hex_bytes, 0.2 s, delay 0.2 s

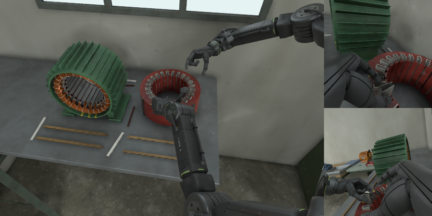R 133 520 673, -28 48 -83, -96 -22 19, 39, tips 13 4 105, 13 75 106, 5 37 63, -8 34 56, -18 33 50. L 8 614 586, 22 66 72, 96 -2 -28, 15, tips 13 -19 105, 13 -57 105, 5 -36 62, -8 -34 55, -18 -33 49. Base. Camera 742, 0 75 67, 100 0 0

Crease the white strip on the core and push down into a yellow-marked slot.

80080080080080080083080080080080080080080080080080080080080080080088E830790800800800DA4800800800800800800800800800800800800800800800800800800
